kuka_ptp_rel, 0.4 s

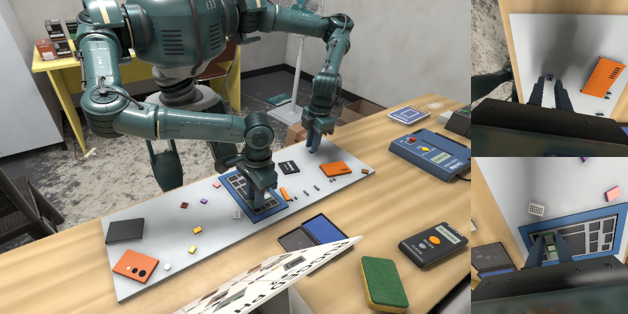R joints 73 13 -91 76 -105 81 -26, 490 -20 34, 0 1 -100, -100 0 0, 25. L joints 74 61 -96 113 75 -75 131, 394 269 40, 0 0 -100, 98 -22 0, 21. Torso joints 404. Base. Camera 869 -296 533, -68 40 -61, 51 86 -1

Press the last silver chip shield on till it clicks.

R: PTP_REL {A1 0.32, A2 0.10, A3 0.18, A4 0.32, A5 0.23, A6 0.38, A7 0.12}
R: GRIP(17.1)
